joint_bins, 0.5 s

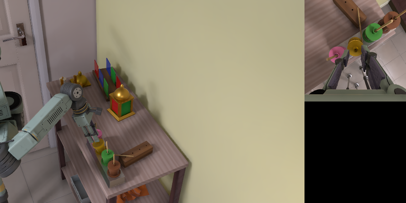R joints 109 105 -56 129 -75 96 60, 526 -243 135, 28 -22 -93, -56 -83 3, 31. Torso joints 575. Base. Camera 117 -1295 1288, 42 64 -64, 87 -49 8

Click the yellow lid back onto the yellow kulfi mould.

127 125 118 130 121 124 128 66 128 128 128 128
